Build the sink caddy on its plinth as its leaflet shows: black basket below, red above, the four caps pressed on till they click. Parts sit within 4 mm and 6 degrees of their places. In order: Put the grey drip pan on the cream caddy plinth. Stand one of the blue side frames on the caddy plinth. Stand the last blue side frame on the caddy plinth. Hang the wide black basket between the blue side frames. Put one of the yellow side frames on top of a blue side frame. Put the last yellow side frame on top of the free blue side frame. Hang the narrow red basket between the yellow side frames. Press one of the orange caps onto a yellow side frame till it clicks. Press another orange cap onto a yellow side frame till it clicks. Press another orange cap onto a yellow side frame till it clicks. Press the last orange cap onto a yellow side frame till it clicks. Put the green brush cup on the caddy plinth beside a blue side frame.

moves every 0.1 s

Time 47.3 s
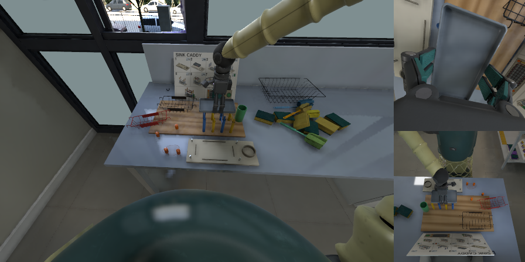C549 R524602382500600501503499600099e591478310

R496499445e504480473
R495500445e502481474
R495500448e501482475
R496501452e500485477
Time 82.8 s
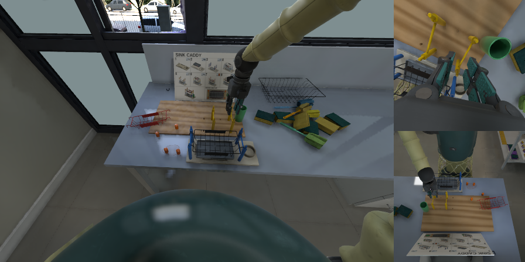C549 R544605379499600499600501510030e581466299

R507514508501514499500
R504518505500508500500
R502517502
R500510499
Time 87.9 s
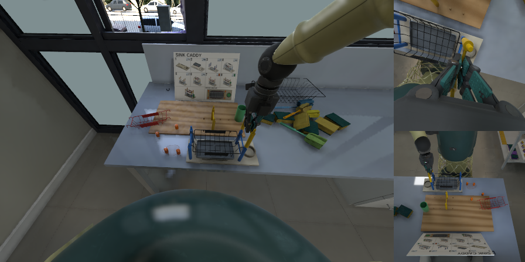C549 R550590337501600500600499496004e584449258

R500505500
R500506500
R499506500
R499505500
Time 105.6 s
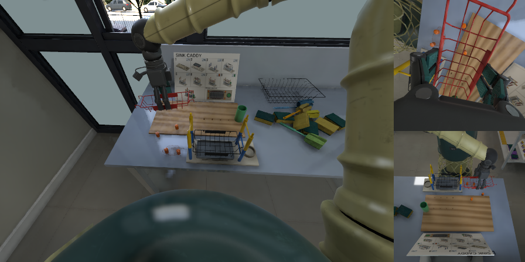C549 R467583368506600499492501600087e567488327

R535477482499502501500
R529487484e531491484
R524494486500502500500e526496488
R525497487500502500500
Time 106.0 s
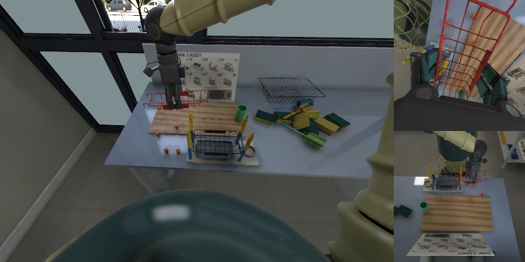C549 R479577361505600499494501600087e581483319

R528498485500502501500
R529498484500502501500
R527498485
R524499487499502500500e526499488
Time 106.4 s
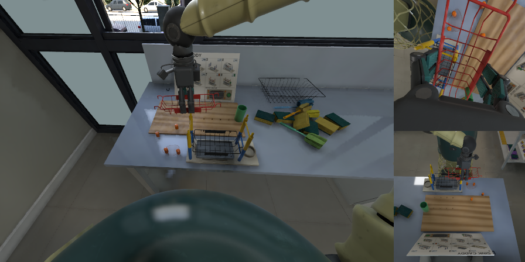C549 R490577355504600499496501600087e594481312

R523499487500502500500e525501489
R526499486500502501500
R528499484
R527499485500501501500
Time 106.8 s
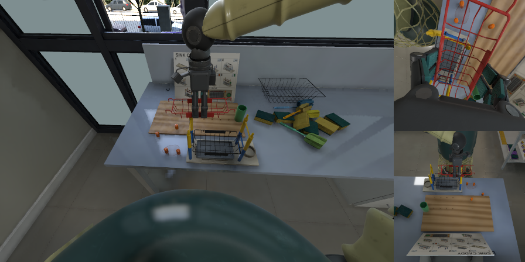C549 R503577348502600500499500600087e606481306

R524499487500502500500
R521499488500502500500
R520500488e522504487
R521500489500501501500
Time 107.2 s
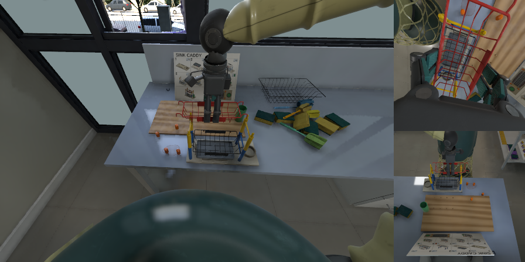C549 R512576343501600500501500600087e617481298

R521501489500502501500
R518504490
R513509492500501500500
R507523495e506507504
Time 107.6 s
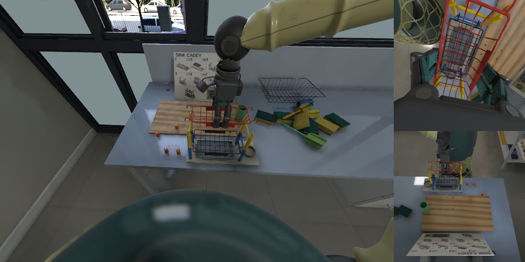C549 R520580339500600500504500600087e624483293

R504534498e500510513
R501532500e497508514
R500522500e497505510
R499510499e498502504
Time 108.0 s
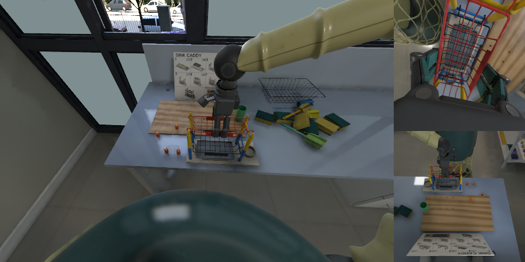C549 R521592339500600500504500600087e624487298

R500503499
hold
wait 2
R499503500
R499507500
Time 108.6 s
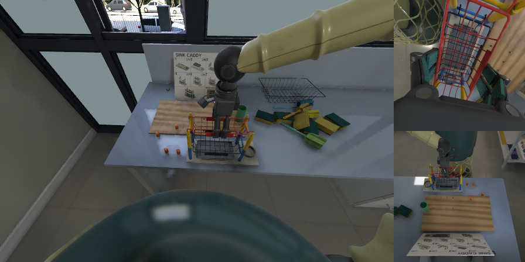C549 R521593339500600500503500600087e624487299

R500510500
R500510500
R500508500
R500507500
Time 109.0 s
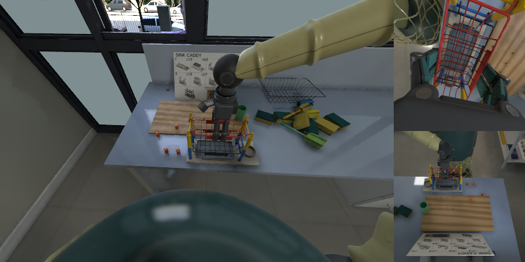C549 R521597339500600500504500600087e622487301

hold
hold
R499500500
hold
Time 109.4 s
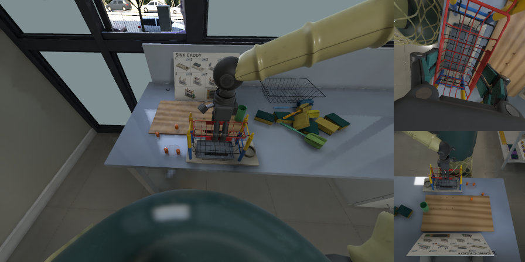C549 R521598339500600500504500600087e622488301

hold
hold
R500500500500500500516
R500500500
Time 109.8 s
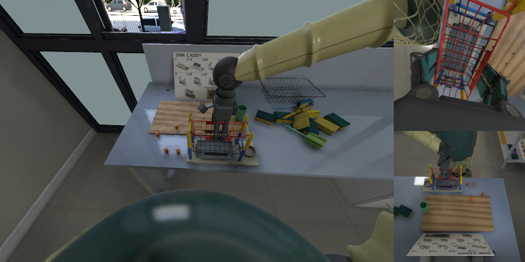C549 R521598339500600500504500600090e622488301

hold
hold
hold
hold
R500491500
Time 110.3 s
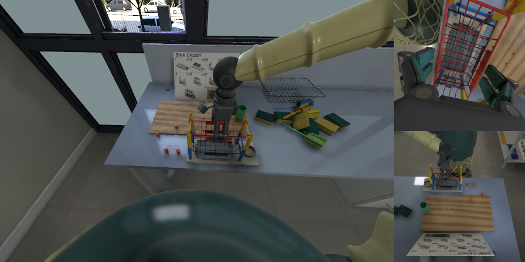C549 R521598339500600500504500600104e622488301

R499482500e504497492
R496472500500503500500e502493490
R492469500500507500460e496488489
R484474500500512500460e485483493
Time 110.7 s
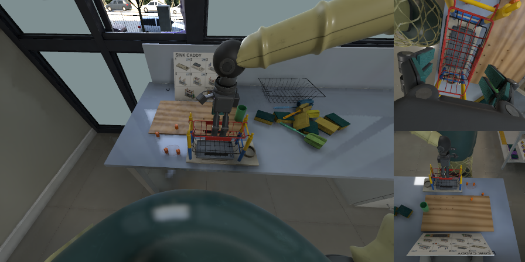C549 R519588339500600500509500600103e622484296

R477483499500516499460e475481498
R474487500500518500460
R474489500500519500472
R475491500500519500500
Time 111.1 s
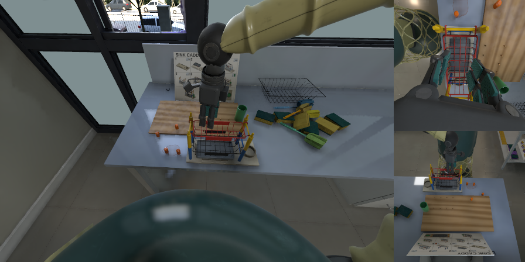C549 R509581339500600501535499594045e611475295

R475494500500519500500
R475497500500519500500e471486501
R475499500500519501500
R475500500500519501500
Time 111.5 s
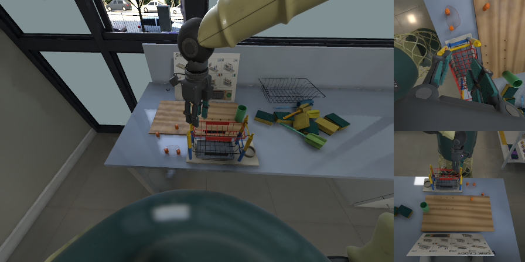C549 R498580338500600501560499580044e597469295

R475500500500519500500
R474499500500518500500
R475500500500518500500
R475500500500519501500e469491497
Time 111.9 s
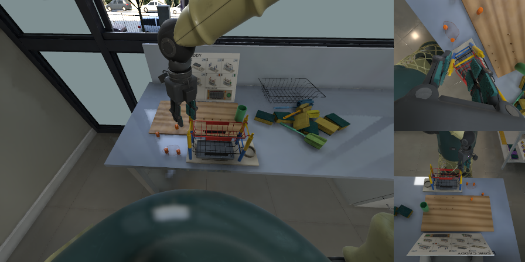C549 R487579338501600500580499559044e581463293

R475501499500519501500e469492497
R475502500500519500500e467492496
R475505500500519500500
R475512500500518500500
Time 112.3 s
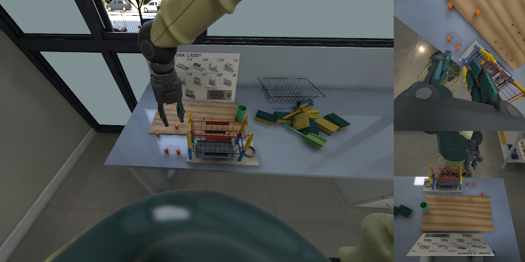C549 R477580338501600500593499537044e566459292

R477520500500517500500
R481533499500514501500
R485545500500511501500e463509513
R488552500500510500500e461513517
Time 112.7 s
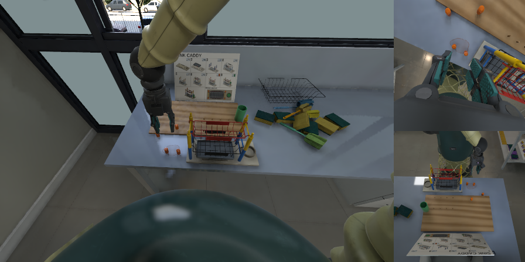C549 R467595338500600500599500512044e549461295

R488554500501509500500e459515517
R488553499501509501500
R490549499500508501500e466520519
R494538499500505500500e483520522
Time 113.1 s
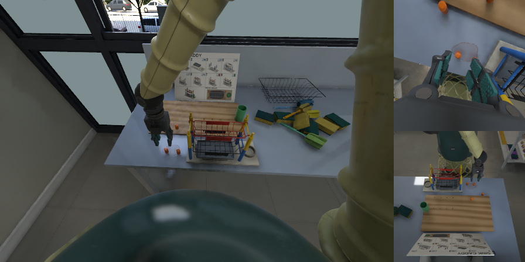C549 R462618338500600500600500498044e532469303

R498525500e497516520
R500511500e502508511
Re501502503
R500500499
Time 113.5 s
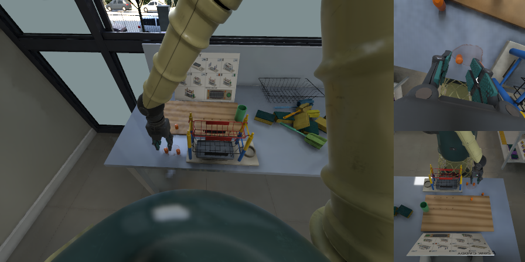C549 R461624338500600500600500496044e531473308

hold
hold
hold
R500505500e501504505
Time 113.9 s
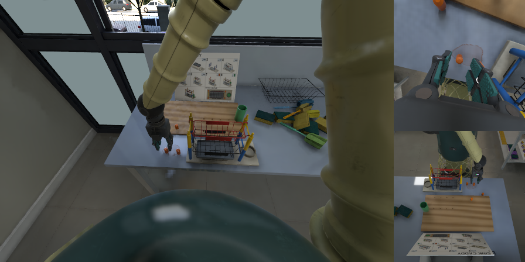C549 R461624338500600500600500496044e530473308

R500511501e501508511
R500518501e500513516
R499521500e500516518
R499519500e500515516
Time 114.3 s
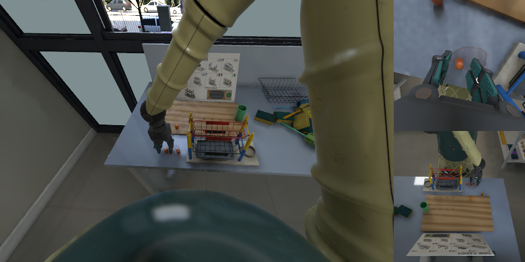C549 R461632338500600500600500496044e531478314

R500514500e500510511
R500507499e500505505
R500502499e500501501
hold
R500500500500500500460
